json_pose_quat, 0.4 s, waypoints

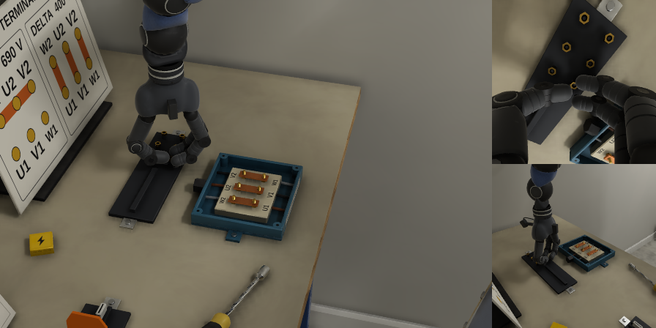R 833 -155 821, 0 0 -100, -56 -83 0, 1, tips 0 -14 159, 15 11 161, -15 8 160. Base. Camera -25 680 1718, 50 -62 -60, -77 -64 2
{"arm": {"position": [0.833, -0.155, 0.821], "rotation": [0.002, 0.957, -0.291, -0.001], "gripper": 0.001, "thumb": [0.000, -0.014, 0.159], "index": [0.015, 0.011, 0.161], "middle": [-0.015, 0.008, 0.160]}, "base": [0.000, 0.000, 0.000]}

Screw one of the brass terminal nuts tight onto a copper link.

{"arm": {"position": [0.830, -0.156, 0.830], "rotation": [0.002, 0.963, -0.270, -0.002], "gripper": 0.000, "thumb": [0.000, -0.011, 0.157], "index": [0.015, 0.008, 0.159], "middle": [-0.015, 0.010, 0.159]}}
